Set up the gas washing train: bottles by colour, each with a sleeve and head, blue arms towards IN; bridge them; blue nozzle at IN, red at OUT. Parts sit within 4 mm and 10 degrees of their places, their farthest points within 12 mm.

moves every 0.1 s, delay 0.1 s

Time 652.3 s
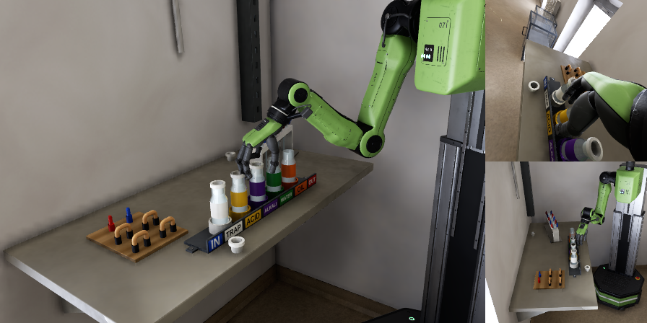C519 R507602514501600501406501465052t515513624i524580625m506581625r490540566e584592550

R479527456499488500500
R478529458499490501500
R477530463499493501500
R477530469500495500500
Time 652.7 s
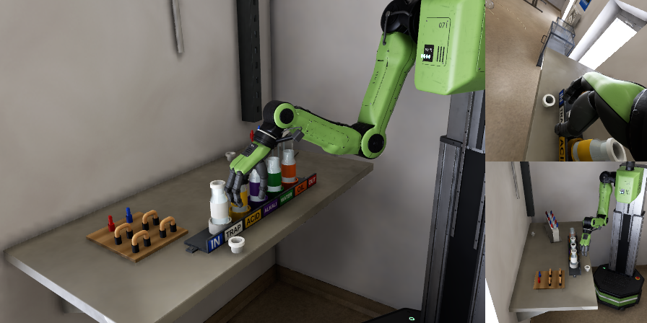C519 R499614496501600501414501449052t515513624i524580625m506581625r490540566e581589538

R481524477500497500500
R487517485
R493509493499500501500
R498503498
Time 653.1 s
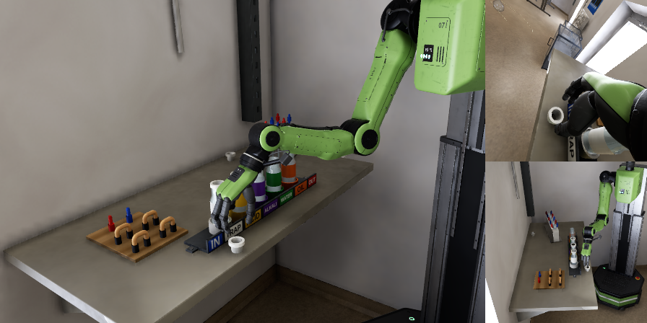C519 R491624485501600501417501444052t515513624i524580625m506581625r490540566e574585532

hold
R500500500500500500500
R500500500
R500502500t500501500
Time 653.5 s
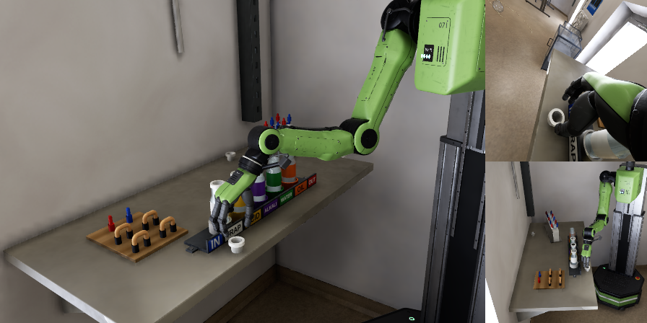C519 R491625485500600500417500444052t515513624i524580625m506581625r490540566e574584532

R500511500t501506500i500498500m500498500r500500499
R501521501t500502500r500500501
R501523501500501500500t500504500m500498500r500500499
R500517501t500498500r500500501
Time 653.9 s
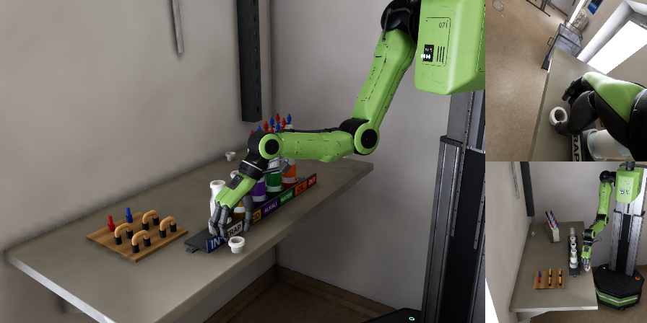C519 R491629485500600500417501444047t515517624i524579625m506579625r490540566e574585532

R500509500
R500503500t500498500
hold
Rt500504500i500496500m500496500
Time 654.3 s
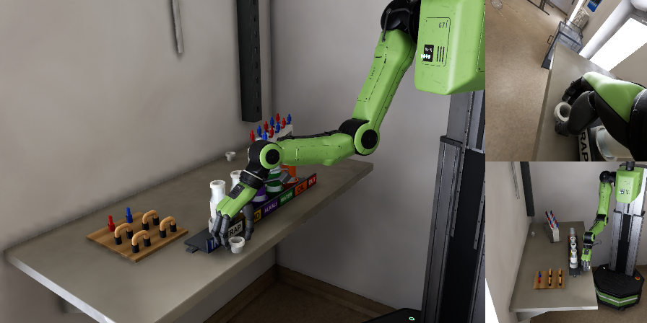C519 R491634485500600500417500445048t515515624i524578625m506578625r490540566e575585533

Rt500512500i500488500m500488500
Rm500488500
Rt500503500i500499500m500498500r500500499
Rt501511498i499498499m500497498r500500497
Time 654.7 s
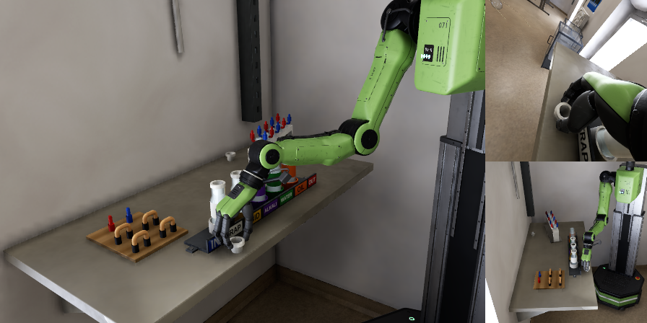C519 R491634485500600500417500445034t515521625i524570626m506571626r490540567e575585533

Rt502520495i499494498m500493496
Rt502522494i499490498m500490496r500500497
Rt501522494i499488497m500488496r500500497
Rr500500497
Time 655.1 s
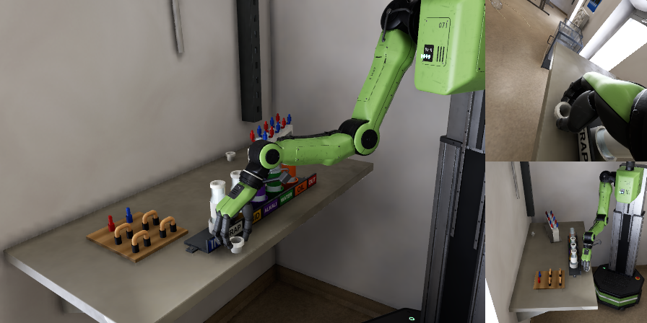C519 R491634485500600500417500445033t516524624i524571625m506572625r490540563e575585533

Ri498488497r500500497
Rr500500497
R500498500
R500488500t502522494r500501497
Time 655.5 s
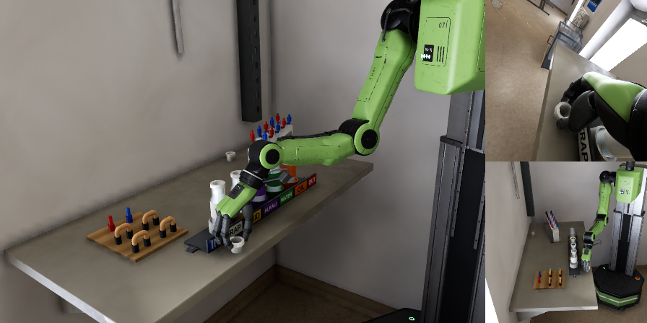C519 R491634485500600500417500445032t515524624i524570625m506571625r490540559e575585533

R501477502500500501500
R506469509
R513466517500502500500r500501499
R518466527500505500500
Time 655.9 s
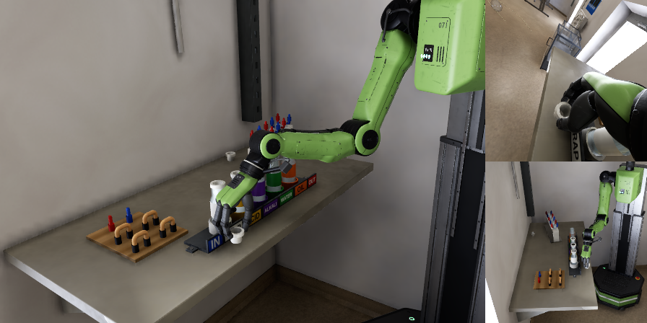C519 R492626486499600500417500445032t515524624i524570625m506571625r490541557e576586533

R522468534500506500500
R524470538500508499500r500501499
R524471539500510499500
R522472541500511499500
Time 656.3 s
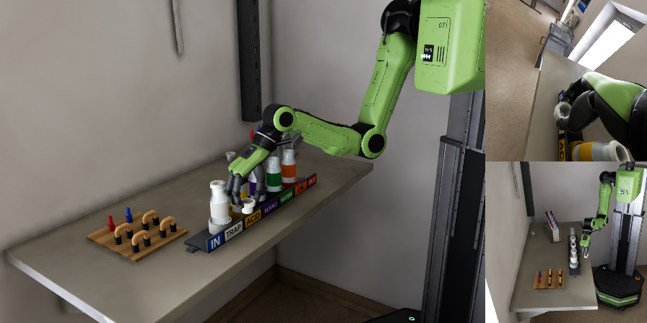C519 R500612500499600500412499452032t515524624i524570625m506571625r490542556e582590540

R522473541500512499500
R521474543500514499500
R519477544500516499500
R517482544500518499500
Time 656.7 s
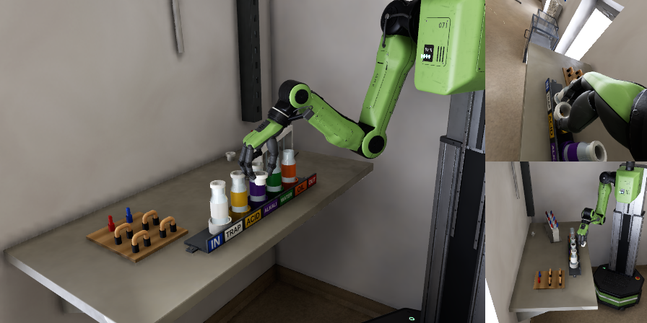C519 R509599519499600500404499471032t515524624i524570625m506571625r490543555e585593556

R515487543500519499500
R512492541500519500500
R510496539501518500500
R508500537501518499500
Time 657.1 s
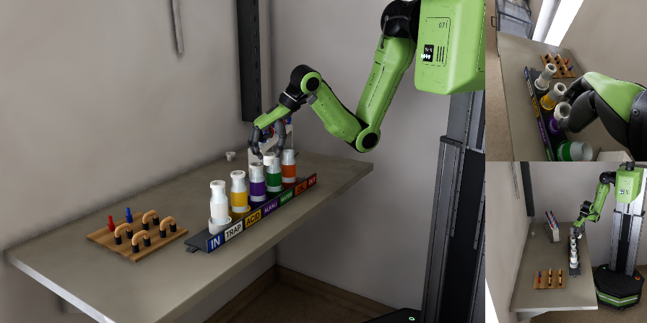C519 R514594535499600499400499494032t515524624i524570625m506571625r490543555e586593568

R508502535500519499500
R507503534500519500500
R506504532500518500500
R505505528501516500500
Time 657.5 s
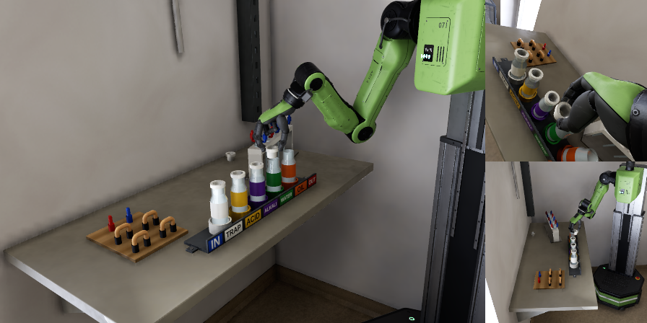C519 R517595549500600500402500521032t515524624i524570625m506571625r490543555e587590584

R504504522501513500500
R502502513501508500500
hold
hold
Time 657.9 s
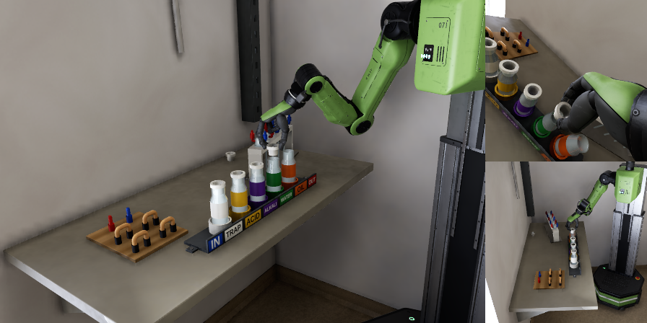C519 R519596559500600500408500539032t515524624i524570625m506571625r490543555e588586593

hold
R500506500499501499500t502526492i498487497m500487496
R500513500498502499500t502527491i498486497m500486496
R500514500
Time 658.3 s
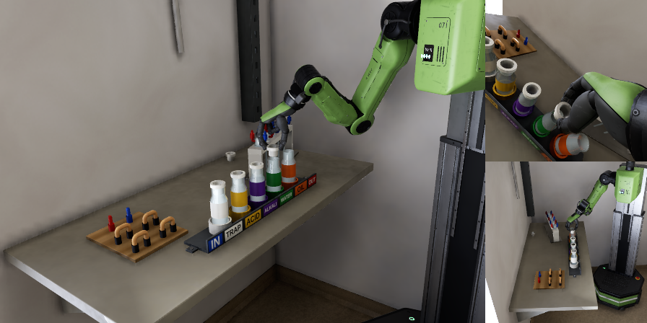C519 R519599559501600499409501541032t515524624i524570625m506571625r490543555e589587593

R500511500500498500500t502527491
R500511500500497500500
R500512500500498500500
R500512500500498500500
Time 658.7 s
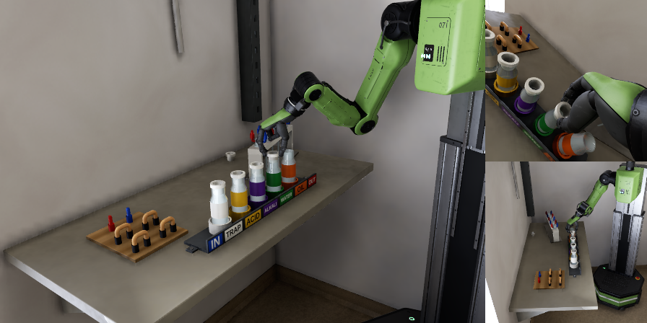C519 R519603559501600499408501539032t515524624i524571625m506571625r490543555e591587594

R500511500500497500500t502526492
R500508500
hold
Rt502525492i498487496
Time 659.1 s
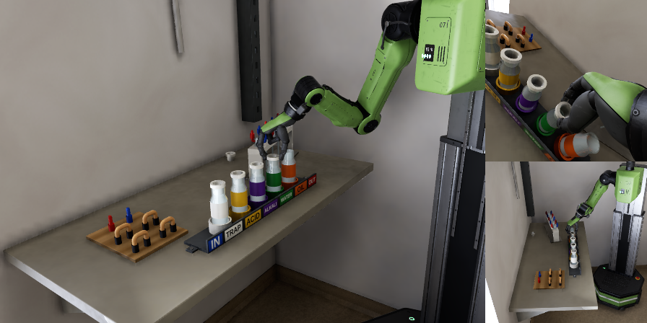C519 R519605559500600499407500536032t515524624i524571625m506571625r490543555e594587594

hold
Rt501519495i499490498m499490497
R501502500500501499500t500507499i500497500m500497499
R501500500t500499500i500501500m500501500
R500500500500501499500t500498500i500502500m501502500
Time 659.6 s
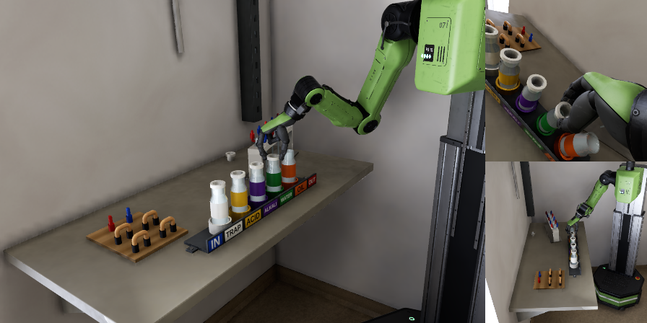C519 R519605559500600499407501537034t515523624i524571625m506572625r490543555e594587594

Rt500497500i500503500m500503500
R500500500t500497500i500504500m500504500
Rt500495500i499505500m500505500r500498505
Ri499503500m500502500r500499506
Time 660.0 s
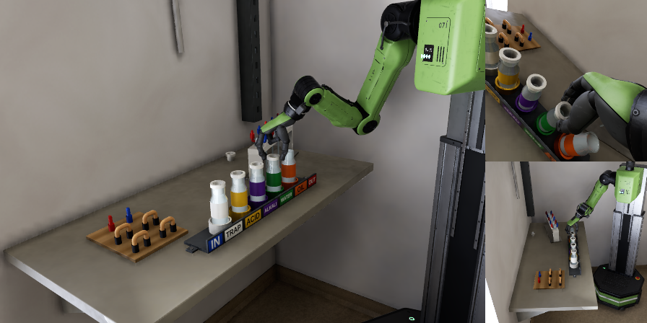C519 R519605559501600499407501537041t515520624i524575625m506576625r490543555e593587594

R500498500r500500507
R500490500500502500500r500499506
R499481501500504500500t501497500i500503500m500503500
R495478505501507501500r500499503
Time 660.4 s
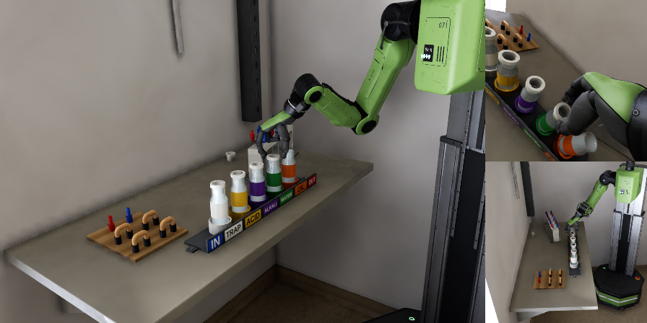C519 R519602559501600499408501539046t515516624i523577625m506577625r490541564e592587594

R489481511501509501500
R483489517501513500500t500499500
R479496522500517499500
R476501525500518500500
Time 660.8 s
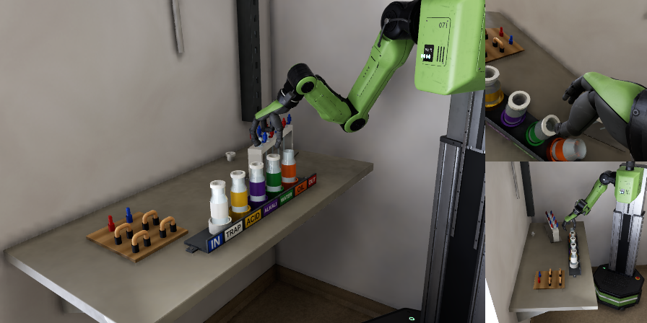C519 R512596565500600500417500556051t515514624i524580625m506580625r490540566e582584594

R475502526500518500500
R474502528500518500500
R473502530500518500500
R471503532501518500500
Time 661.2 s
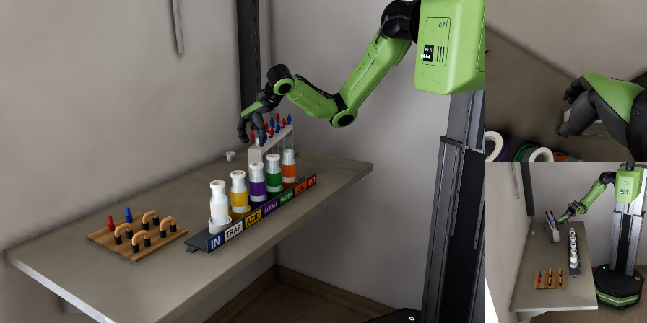C519 R502597575500600500432500574052t515514624i524580625m506580625r490540566e575580595

R471503534500518500500
R471502537500518501500
R472502540500517501500
R475501540501516500500
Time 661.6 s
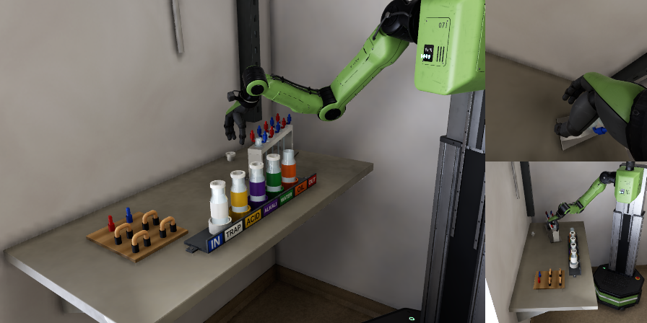C519 R488598591500600500457500590052t515514624i524580625m506580625r490540566e564573595

R479501538500514500500
R485500531500511501500
R491500523501507501500
R496500512
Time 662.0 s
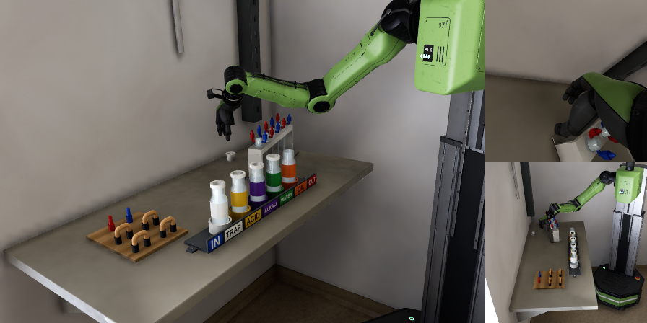C519 R480599604500600500472500596052t515514624i524580625m506580625r490540566e558568596

R499499504500501500500
hold
R501500500
hold
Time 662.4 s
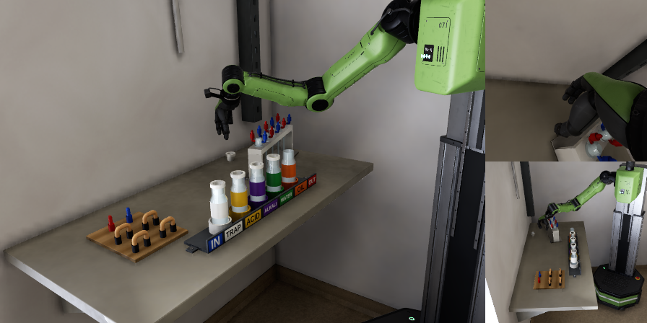C519 R480599605500600500473500596052t515514624i524580625m506580625r490540566e557567596

hold
R500502500
R500508500e501509501
R501517500e501518500
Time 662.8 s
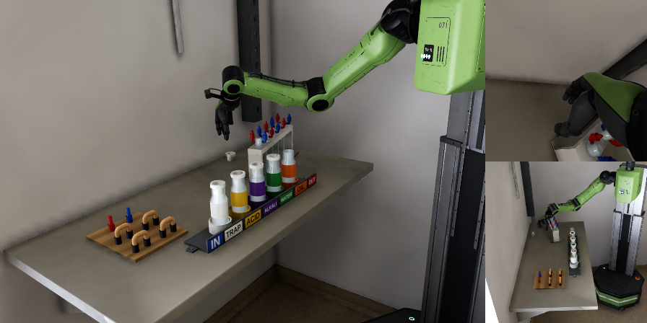C519 R480599605500600500473500596052t515514624i524580625m506580625r490540566e558567596

R500524500e501523500
R499526500e501523500
R500524499e501523500
R500521499e501522500
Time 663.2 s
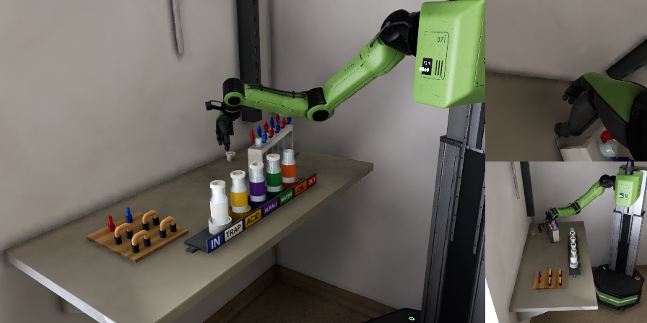C519 R480611605500600500473500596052t515514624i524580625m506580625r490540566e558578596

R500518499e500521501
R500512500e499517501
R500504500
hold
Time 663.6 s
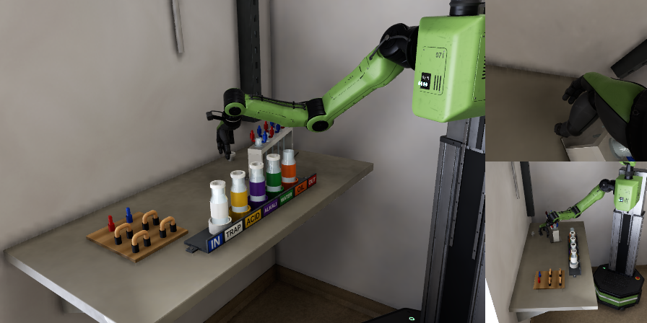C519 R480616605500600500473500596052t515514624i524580625m506580625r490540566e558585596

hold
hold
R500501500500500500500
R500501504500502500500
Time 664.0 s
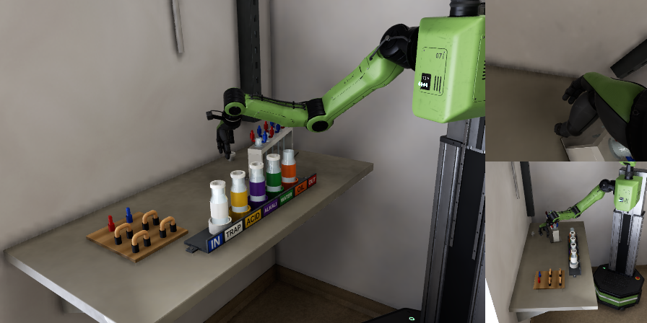C519 R480616605500600500473500596052t515514624i524580625m506580625r490540566e558584596

R499502513500506500500
R499502523500511501500
R500504529500514501500
R501505533500516500500
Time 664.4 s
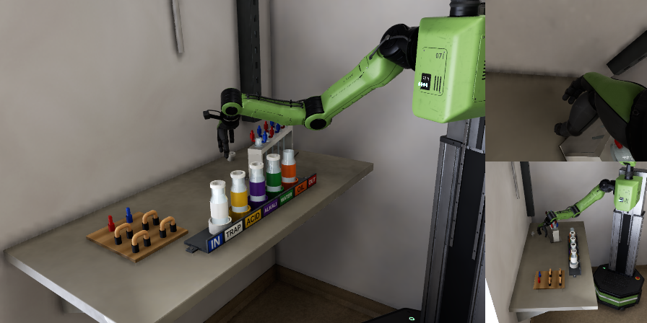C519 R479617611500600500484500599052t515514624i524580625m506580625r490540566e556583597

R503506537500517500500
R504507540500516500500
R505508544500515500500
R505508548500512500500
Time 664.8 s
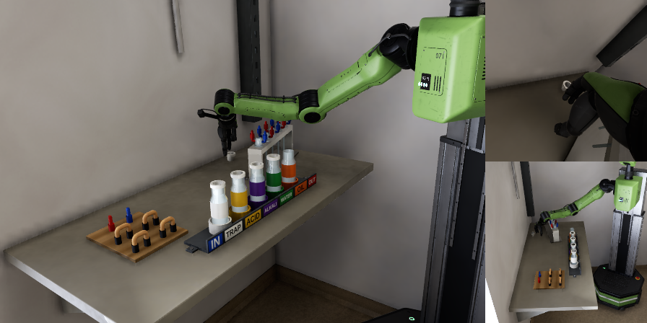C519 R480620630500600500510500599052t515514624i524580625m506580625r490540566e552575599

R505508548501507500500
R506508546
R505507542501499500500
R504506536501496500500
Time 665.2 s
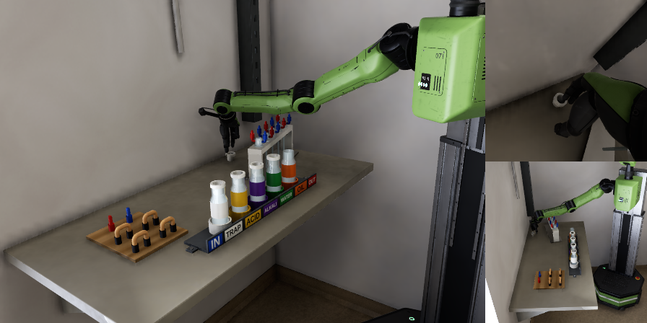C519 R481624649500600500516500599052t515514624i524580625m506580625r490540566e549568602

R503505526501495500500
R502503517
R501501507500499501500e499498502
hold
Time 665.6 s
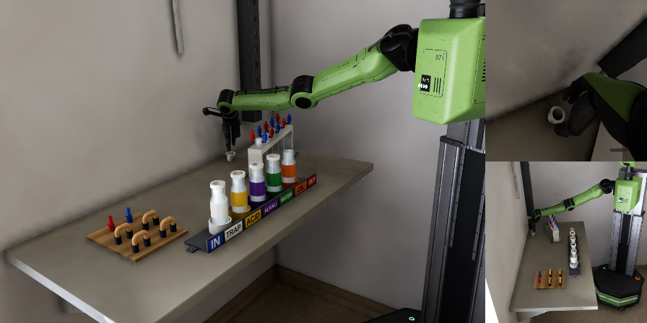C519 R482625657500600500512500599052t515514624i524580625m506580625r490540566e548566604

hold
hold
hold
R499511501500496500500t500502500i500498500m500498500
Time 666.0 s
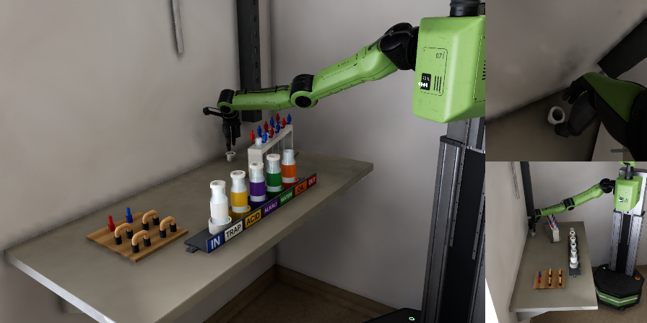C519 R482625657500600500512500599052t515514624i524580625m506580625r490540566e548565604

R500521501500493499500t500505500r500500499
R500523500500492499500t500501500r500499500
R500517500500494500500
R499509500r500500501
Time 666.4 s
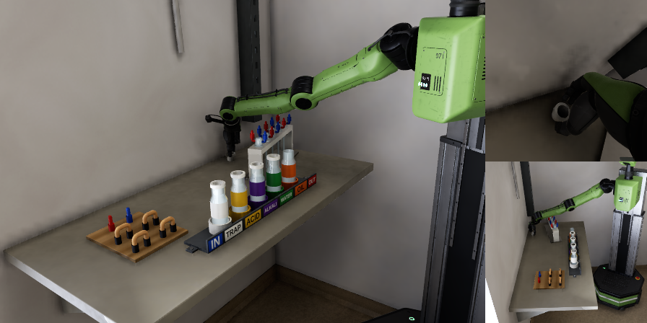C519 R482633658500600500502500600047t515516624i523578625m506579625r490540566e548567603

R500502500500499500500
hold
R500499500t500504500i500496500m500496500
Rt500512500i500488500m500488500
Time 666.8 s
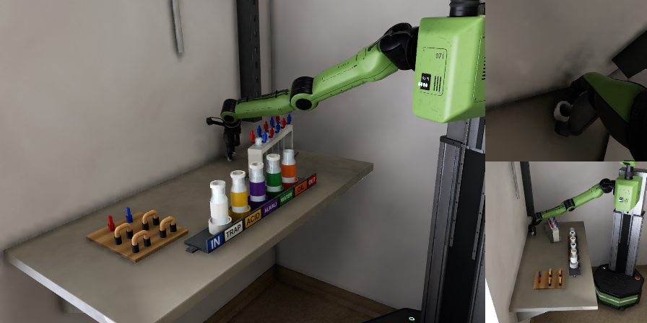C519 R482634658500600500501500600048t515515624i523578625m506578625r490540567e548567602

Rm500488500
R500500500t500502500i500499500m500499500r500500499
Rt501510498i499498499m500498498r500500498
Rt502520495i499494498m500494497r500500497
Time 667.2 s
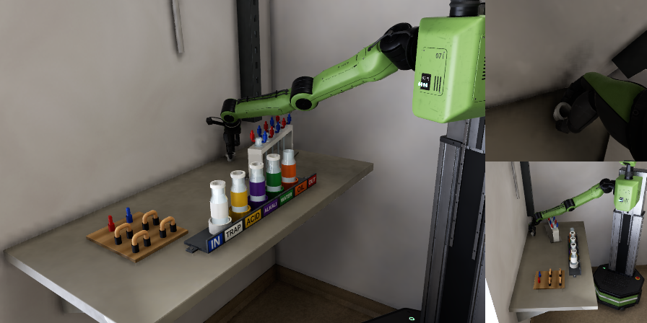C519 R482634658500600500501500600036t515520625i524571626m506572626r490540566e548567602

Rt502522494i499490497m499490496r500500497
Rt501520495r500500497
Rt501521494i499487497m500488496r500500497
Ri499488498r500500497
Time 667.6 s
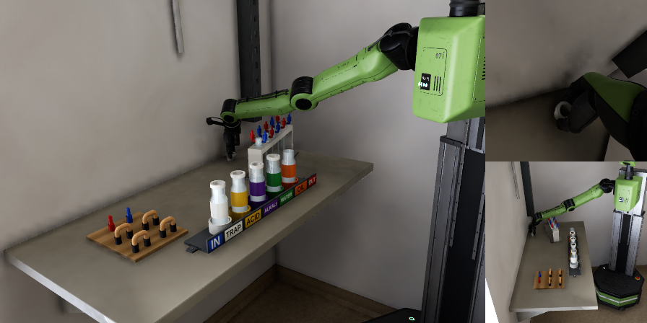C519 R482634658500600500501500600033t515523624i524571625m506571625r490540562e548567602

Rr500500497
R500498500
R500488500500504500500t502522494r500501497
R500478498500508501500
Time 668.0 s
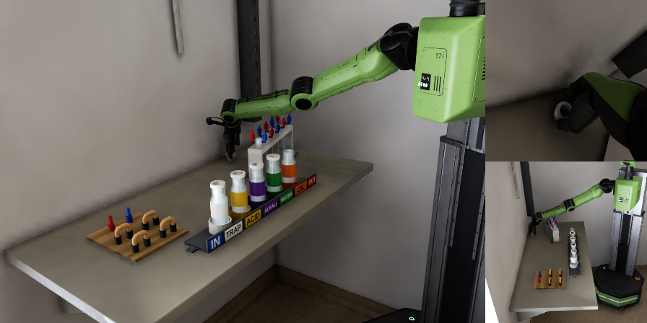C519 R482633658501600500501500600033t515523624i524570625m507571625r490540559e548567602

R498473488500510501500
R498474476500510500500t503522494m499489497r500501499
R496479462500508500500
R495483451
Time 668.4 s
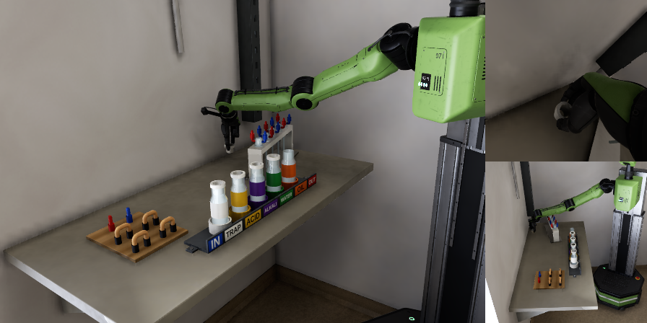C519 R481623651500600500515500599033t515523624i524570625m506571625r490542557e548567603

R495486446500498499500r500501499
R495487445500492499500
R496487445500487500500
R497488446499483500500
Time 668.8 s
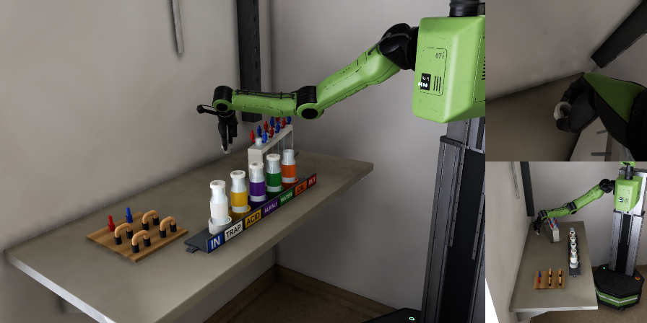C519 R480616626499600501507499600033t515523624i524570625m506571625r490543556e553576600

R500489449499481499500
R502490451499480499500
R505492454500481500500
R507493457500481500500
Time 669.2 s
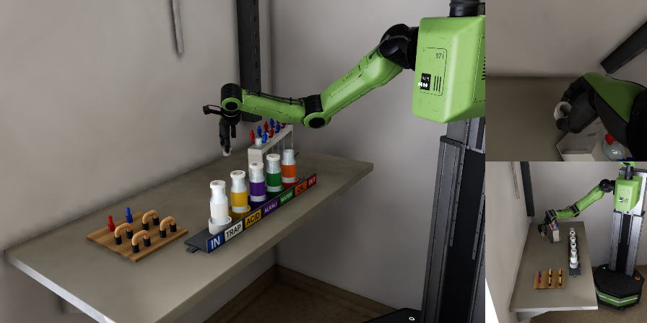C519 R482612606500600501480499598033t515523624i524570625m506571625r490543556e557583597

R508493459500481500500
R509493460500481500500
R511494461500481500500
R512495462500480499500
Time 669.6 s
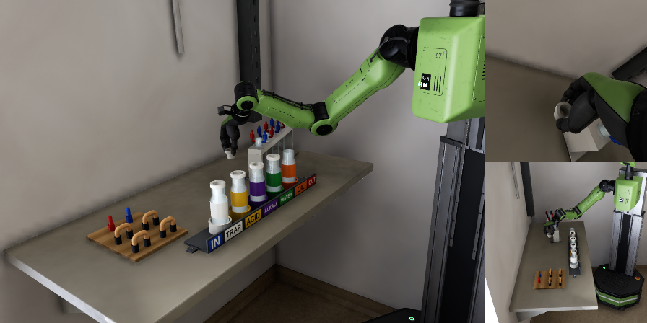C519 R486609591499600500457499590033t515523624i524570625m506571625r490543556e561587596

R512495463500481499500
R512496464499481500500
R512495465500481500500
R512495466500481500500
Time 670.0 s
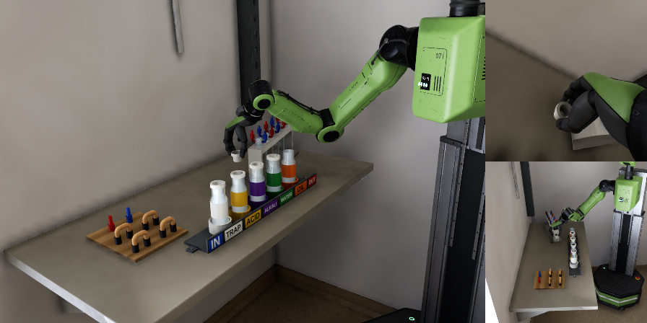C519 R492607577499600500433499574033t515523624i524570625m506571625r490543556e565592593

R512495466500481500500
R511496467500481500500
R510497470500484500500
R508497476500487499500
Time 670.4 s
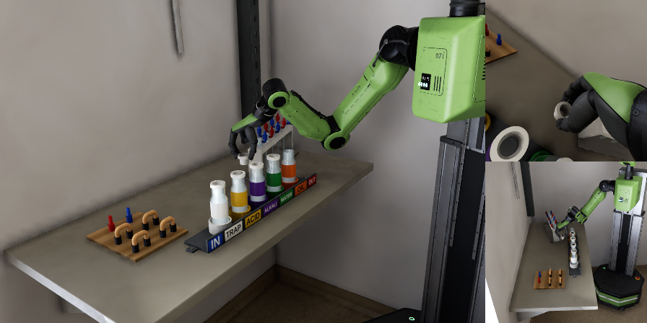C519 R498605562499600500414499551033t515523624i524570625m506571625r490543556e569598586

R505498486500493499500
hold
hold
hold
R500498499
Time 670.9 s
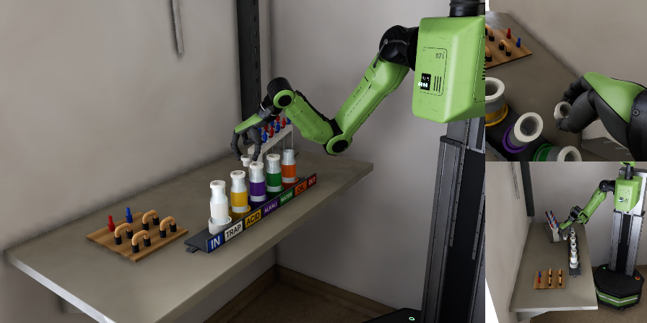C519 R499605559500600500411500545033t515523624i524570625m506571625r490543556e569599584

R500491499e500492500
R500483500e500483501
R500476500e499477501
R500473500e498477500
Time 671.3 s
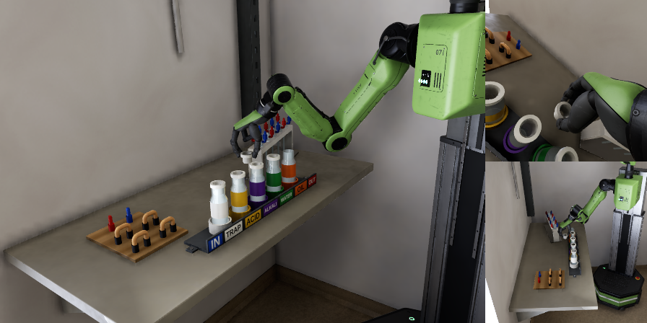C519 R499601559500600500411500545033t515523624i524570625m506571625r490543556e569596583

R500474500i498488497e498477500
R500478500e500478501
R500482500e503479501
R500488500e505484502
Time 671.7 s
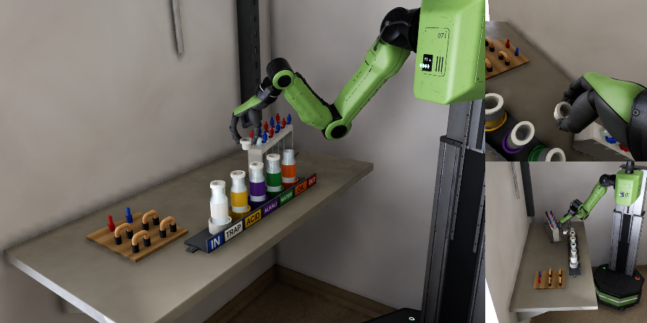C519 R499590559500600500411500546033t515523624i524570625m506571625r490543556e568586583

hold
hold
hold
hold
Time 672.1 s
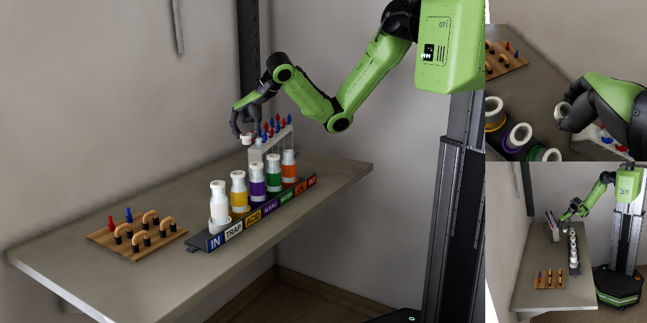C519 R499587559500600500411500545033t515523624i524570625m506571625r490543556e569582584

hold
B500500497
B500500486
B500500470
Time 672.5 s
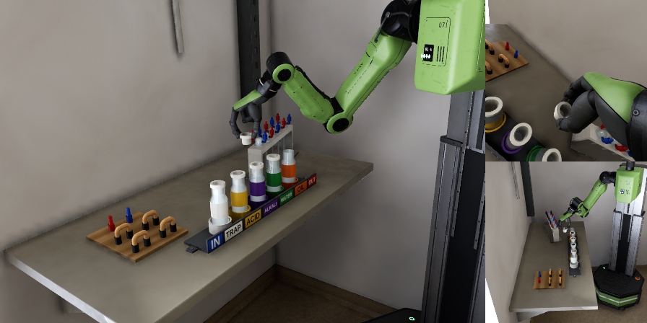C519 R499587559500600500411500546033t515523624i524570625m506571625r490543556e569582584

R501500501 B500500453
B500500440
B500500432
R500499500500500501500 B500500428
